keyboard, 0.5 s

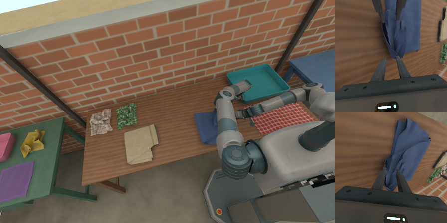R 346 1134 638, -57 80 18, -82 -54 -19, 36. L 335 1134 779, -55 82 -13, -80 -57 -19, 36. Base. Camera 1198, -9 83 56, 99 11 0

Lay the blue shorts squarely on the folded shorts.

R> d18 r24 s5 i1 q1 l10 z14 L> d7 r24 w2 i2 l10 z14
